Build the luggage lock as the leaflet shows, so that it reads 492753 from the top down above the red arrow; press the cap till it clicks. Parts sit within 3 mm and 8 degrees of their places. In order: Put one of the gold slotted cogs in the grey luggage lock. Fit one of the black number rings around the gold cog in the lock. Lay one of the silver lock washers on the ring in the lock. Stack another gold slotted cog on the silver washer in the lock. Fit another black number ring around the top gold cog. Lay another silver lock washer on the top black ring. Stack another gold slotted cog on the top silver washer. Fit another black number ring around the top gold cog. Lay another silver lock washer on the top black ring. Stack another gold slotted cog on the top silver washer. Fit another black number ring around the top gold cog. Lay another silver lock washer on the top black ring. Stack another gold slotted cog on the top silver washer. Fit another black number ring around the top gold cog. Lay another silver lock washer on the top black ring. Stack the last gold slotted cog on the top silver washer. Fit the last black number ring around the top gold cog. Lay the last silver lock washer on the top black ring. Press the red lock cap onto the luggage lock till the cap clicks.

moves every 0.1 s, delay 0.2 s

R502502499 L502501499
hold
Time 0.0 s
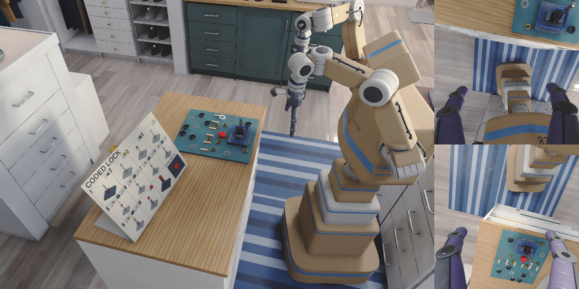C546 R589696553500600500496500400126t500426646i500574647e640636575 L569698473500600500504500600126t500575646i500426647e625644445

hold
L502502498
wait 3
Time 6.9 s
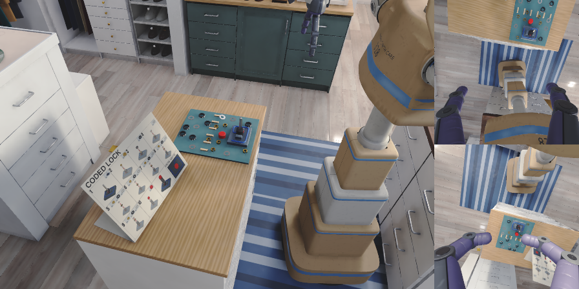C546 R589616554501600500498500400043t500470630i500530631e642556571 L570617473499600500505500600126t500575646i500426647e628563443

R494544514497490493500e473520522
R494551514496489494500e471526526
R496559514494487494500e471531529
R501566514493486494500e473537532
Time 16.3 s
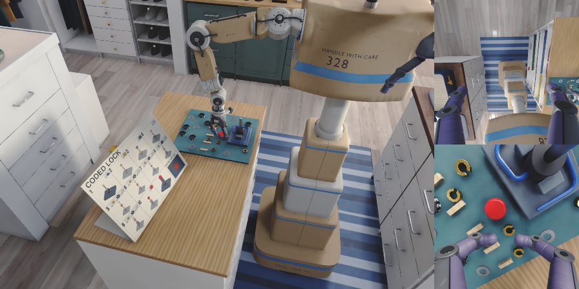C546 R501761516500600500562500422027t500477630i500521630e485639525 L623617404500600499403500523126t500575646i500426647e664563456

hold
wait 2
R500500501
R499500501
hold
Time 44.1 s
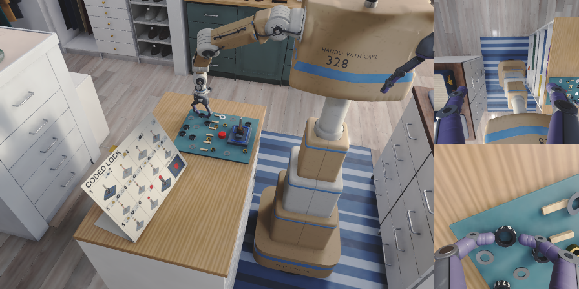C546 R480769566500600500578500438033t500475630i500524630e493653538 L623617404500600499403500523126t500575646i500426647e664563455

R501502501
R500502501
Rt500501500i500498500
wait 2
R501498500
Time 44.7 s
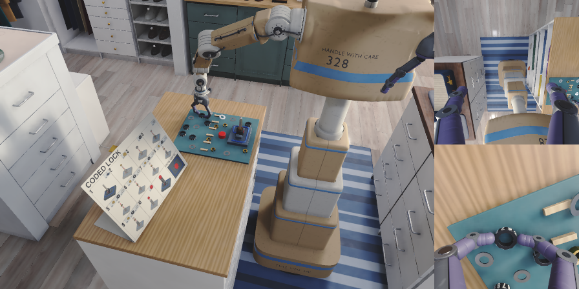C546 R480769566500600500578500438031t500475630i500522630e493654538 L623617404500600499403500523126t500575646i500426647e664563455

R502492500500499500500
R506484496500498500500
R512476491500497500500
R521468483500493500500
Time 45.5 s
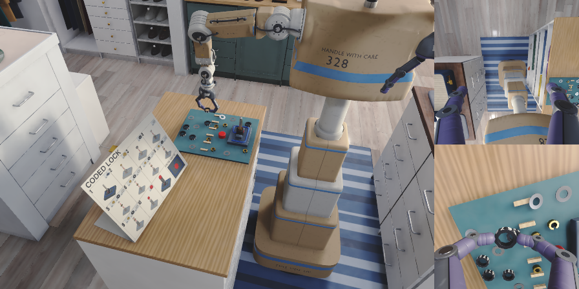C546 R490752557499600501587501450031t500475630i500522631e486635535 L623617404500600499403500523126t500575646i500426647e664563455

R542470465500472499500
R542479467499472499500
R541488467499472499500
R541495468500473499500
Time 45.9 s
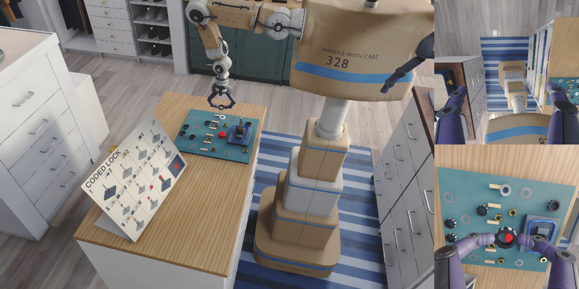C546 R507737542499600501599501488031t500475630i500522631e486617536 L623617404500600499403500523126t500575646i500426647e664563455

R537499471500476499500
R529502477499481500500
R521503484499486500500
R513503491500492500500
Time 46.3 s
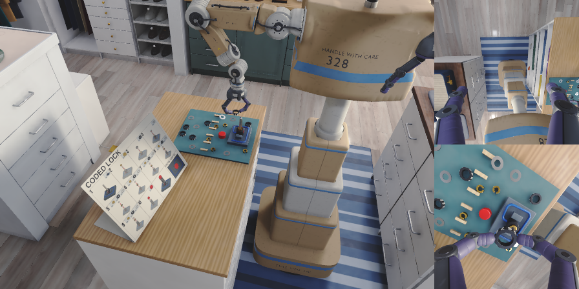C546 R523735529500600500597500526031t500475630i500522631e485621535 L623617404500600499403500523126t500575646i500426647e664563455

R506503497500497500500
R503503500
hold
R501501501500500500500
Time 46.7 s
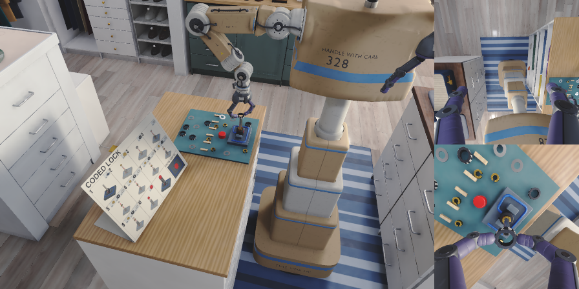C546 R527736525500600500593500536031t500475630i500522631e485627534 L623617404500600499403500523126t500575646i500426647e664563455

hold
hold
R501502502t500502500i500497499
R501505502
R501510501t500503499i500496498
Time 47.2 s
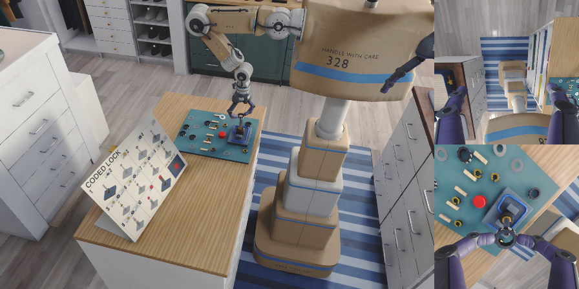C546 R527736525500600500593500536031t500475630i500522631e485627534 L623617404500600499403500523126t500575646i500426647e664563455

R501515501
R502520501
R502524501
R501526501
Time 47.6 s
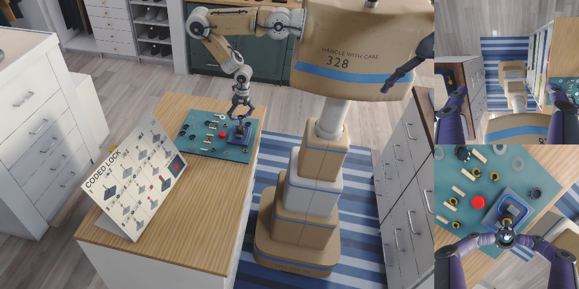C546 R527740525500600500593500536029t500476630i500521630e485630533 L623617404500600499403500523126t500575646i500426647e664563455

R501525501
R502519501
R501513501
R501509501
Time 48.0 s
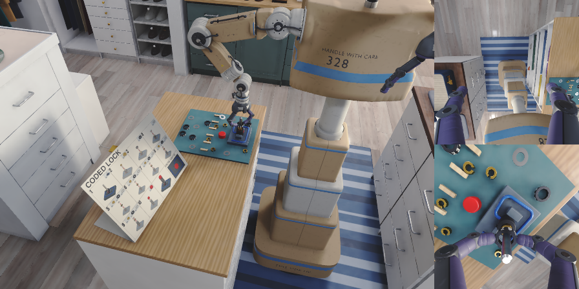C546 R527750525500600500593500536029t500476630i500521630e486640531 L623617404500600499403500523126t500575646i500426647e664563455

R502506501
R501505501
R501506501
R501505501
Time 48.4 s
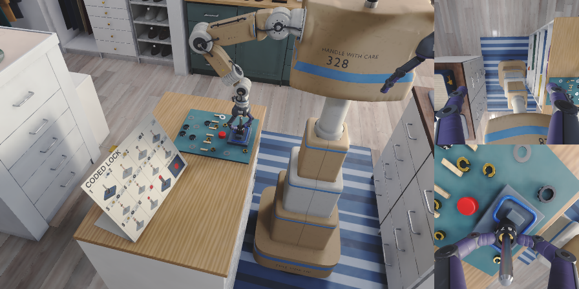C546 R527755525500600500593500536029t500476630i500521630e487643531 L623617404500600499403500523126t500575646i500426647e664563455

R501503501
hold
hold
Rt500501499i500497499
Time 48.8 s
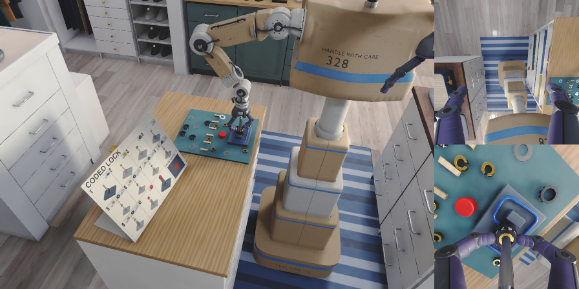C546 R527756525500600500593500536029t500476630i500521630e487645530 L623617404500600499403500523126t500575646i500426647e664563455

R501500500t500501500i500499500
R501499500t500499500i500501500
R501498501t500497500i500503500
R501496502t500496500i500504500
R501493505
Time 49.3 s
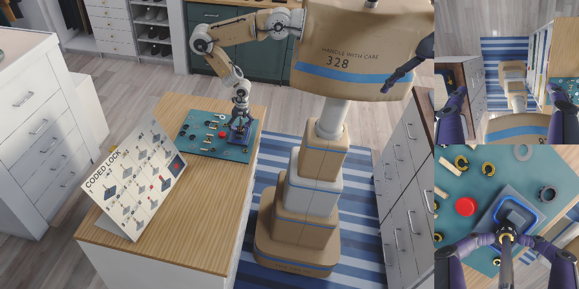C546 R527756525500600500593500536031t500475630i500523631e487645530 L623617404500600499403500523126t500575646i500426647e664563455

R500483511t500499500i500503500
R498473517i500502500
R497468523
R496468527
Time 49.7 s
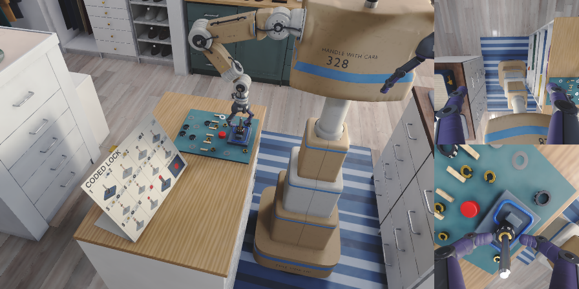C546 R527750528500600500593500536038t500471630i500526631e487641532 L623617404500600499403500523126t500575646i500426647e664563455

R495477529
R495490530
R495508531
R495524531
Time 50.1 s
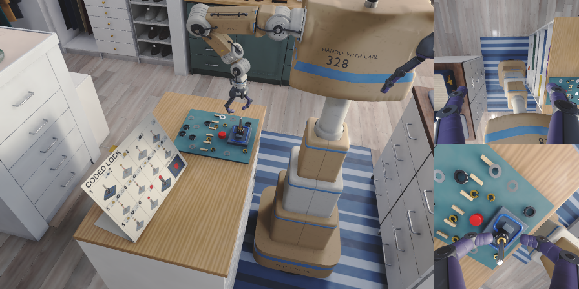C546 R524738539500600500593500536039t500472630i500527631e486629535 L623617404500600499403500523126t500575646i500426647e664563455

R495535530
R496540528
R497539523e508533500
R498533517
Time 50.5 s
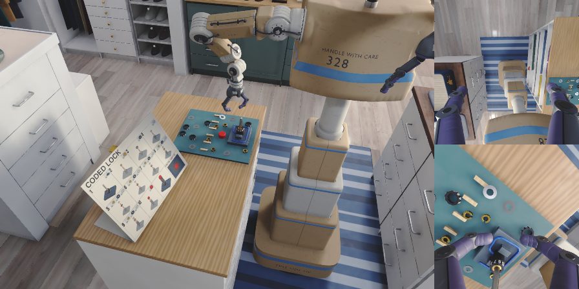C546 R522749552500600499593500536039t500472630i500527631e487637537 L623617404500600499403500523126t500575646i500426647e664563455

R499524509
R501514505
R501507502
R501503501
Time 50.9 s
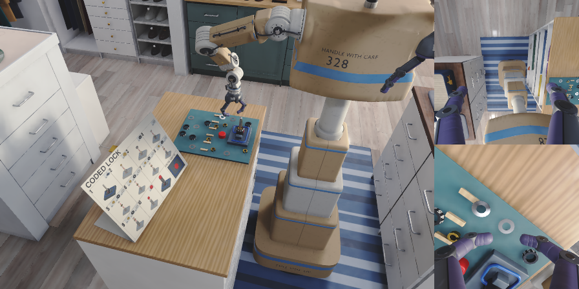C546 R521761558500600499593500536039t500472630i500527631e491650537 L623617404500600499403500523126t500575646i500426647e664563455

hold
hold
R501507501t500501500i500499500
R501514501t500503499i500496499
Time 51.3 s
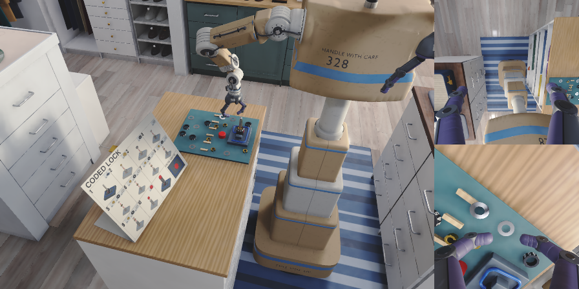C546 R521762558500600500593500536039t500472630i500527631e492651537 L623617404500600499403500523126t500575646i500426647e664563455

R502516501t500501500i500499500
R501514501t500502499i500497499
R501510501t500499500i500500501
R501506501t500501500i500497499
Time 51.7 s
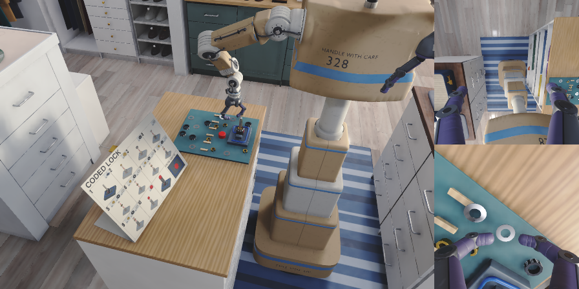C546 R521767558500600500593500536035t500473630i500525630e493655537 L623617404500600499403500523126t500575646i500426647e664563455

Ri500500501
hold
Rt500501501i500501501
Ri500502501
Rt500505501i500496501
Rt500505500
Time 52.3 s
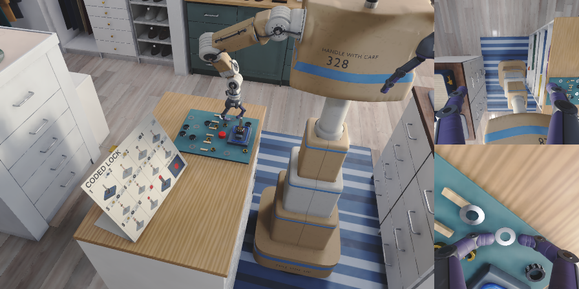C546 R521769558500600500593500536033t500474630i500524630e494657537 L623617404500600499403500523126t500575646i500426647e664563455

R501501501i500495500
Rt500503500i500495500
R500502501t500502500i500495500
Rt500499499i500497499
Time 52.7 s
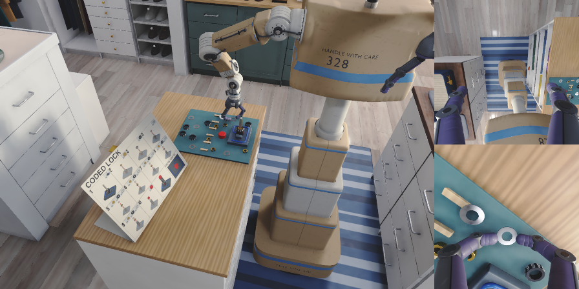C546 R521769558500600500593500536025t500479630i500521631e494657537 L623617404500600499403500523126t500575646i500426647e664563455

hold
Rt500501499i500496499
hold
hold
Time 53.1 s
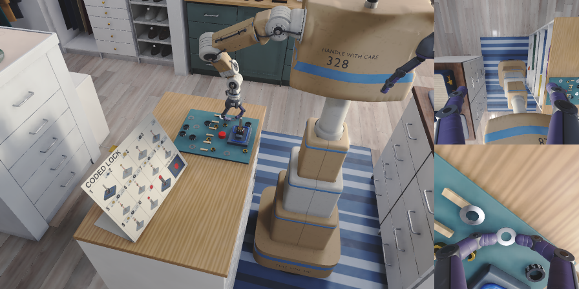C546 R521769559500600500593500536025t500478630i500520630e494657537 L623617404500600499403500523126t500575646i500426647e664563455

R501500500i500497499
R501498500
R501496501t500501500i500498500
R502493501
R502483501i500498499
R501472499
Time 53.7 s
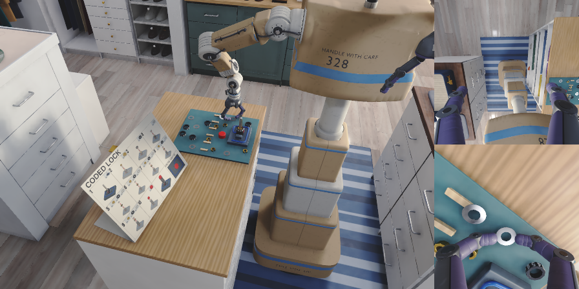C546 R520768558500600500593500536025t500478630i500520631e494656537 L623617404500600499403500523126t500575646i500426647e664563455

R503465491
R505460482
R508459468
R510459456
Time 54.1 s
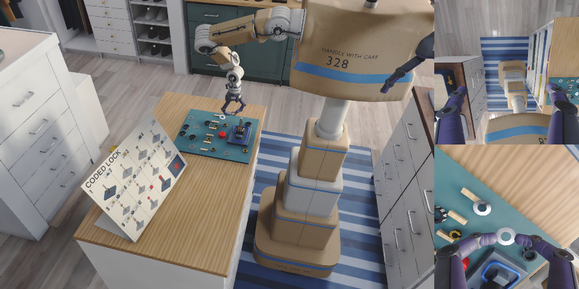C546 R521757557500600500593500536025t500478630i500519631e490647537 L623617404500600499403500523126t500575646i500426647e664563455

R512467451
R512475450
R511485458
R508494469
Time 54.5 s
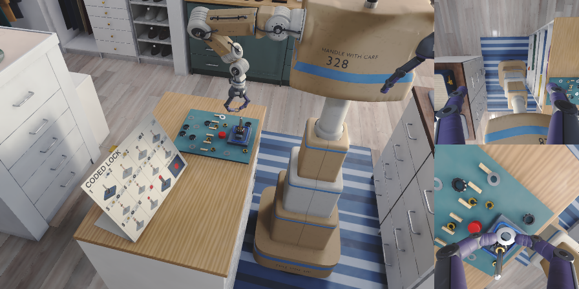C546 R524740540500600500593500536025t500478630i500519631e486630535 L623617404500600499403500523126t500575646i500426647e664563455

R504500483
R502502493
R502503499
hold
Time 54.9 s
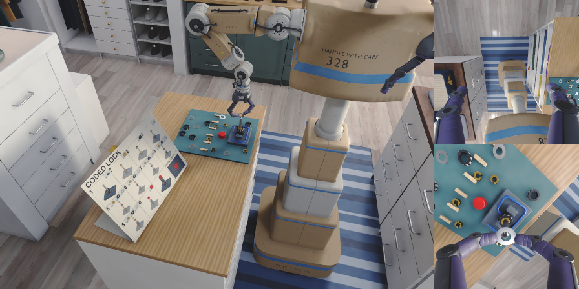C546 R527736526500600500593500536025t500478630i500519631e485627534 L623617404500600499403500523126t500575646i500426647e664563456

hold
hold
R501502501
R501504500
R501507500
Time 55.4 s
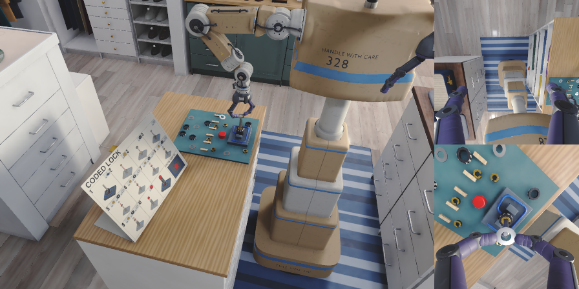C546 R528736525500600500593500536025t500478630i500519631e485627534 L623617404500600499403500523126t500575646i500426647e664563456

R502509501
R502511502
R501513502
R501518501
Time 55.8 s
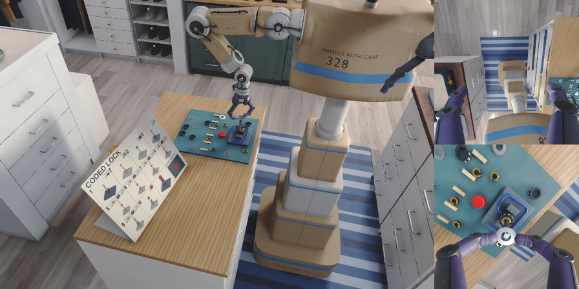C546 R528739525500600500593500536025t500478630i500519631e485630533 L623617404500600499403500523126t500575646i500426647e664563456

R501523501
R502523501
R502520501
R502515501
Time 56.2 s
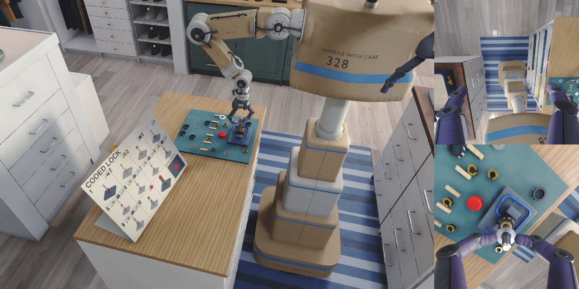C546 R527746525500600500593500536025t500478630i500519631e486636532 L623617404500600499403500523126t500575646i500426647e664563456

R501510501
R501507501
R501505501
R501503501
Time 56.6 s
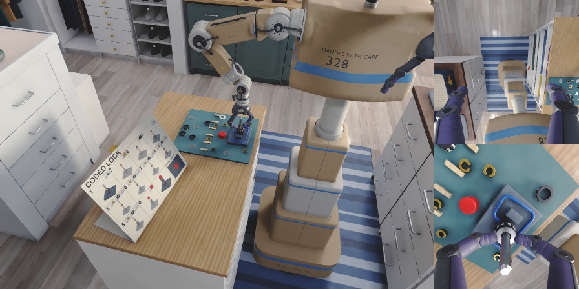C546 R528753525500600500593500536025t500478630i500519631e487642531 L623617404500600499403500523126t500575646i500426647e664563456

hold
hold
Rt500501499i500499500
R501500501
R501499501t500499500i500501500
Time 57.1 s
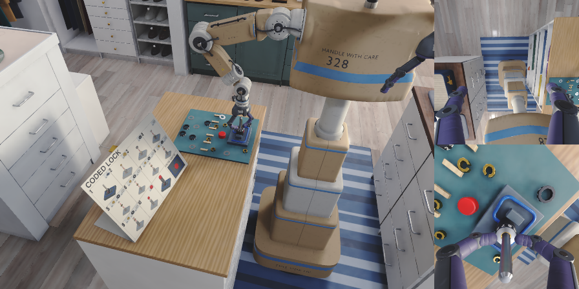C546 R527754525500600500593500536025t500478630i500519631e487643531 L623617404500600499403500523126t500575646i500426647e664563456

R502498501t500496501i500503500
R502497501t500494501i500506500
R501494501500501500500t500494500i500508500
R501485500500502500500
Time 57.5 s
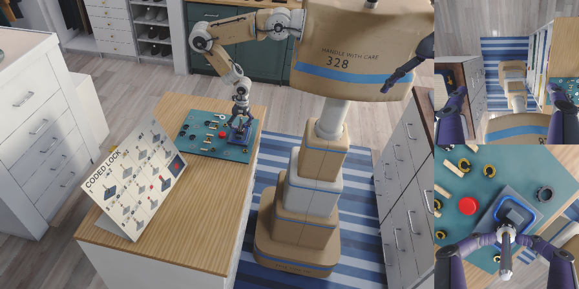C546 R528753525500600500593500536027t500477630i500520631e487642531 L623617404500600499403500523126t500575646i500426647e664563456

R501477500500504500500
R501472501500507500500
R501471501500511500500
R496477500500513500500t500501500
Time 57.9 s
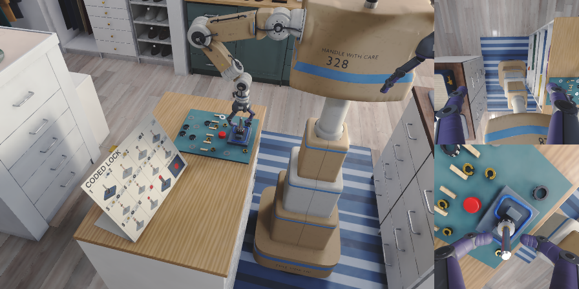C546 R527747525500600500594500533040t500471630i500528631e486637532 L623617404500600499403500523126t500575646i500426647e664563456

R489485499500514500500
R478493498500515500500
R467500497500515500500
R457505495500515500500e503478507
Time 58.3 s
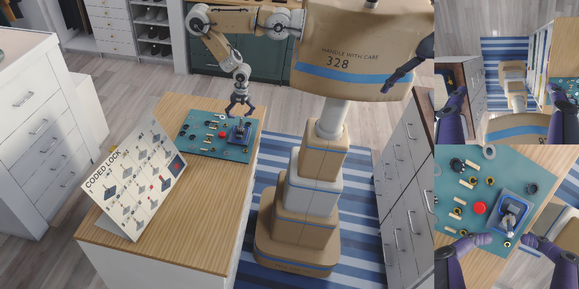C546 R525736524500600500599500515040t500471630i500528631e485625534 L623617404500600499403500523126t500575646i500426647e664563456

R451511494500515500500e502485506
R451520495500515500500
R455528495500515501500
R465535495500515501500
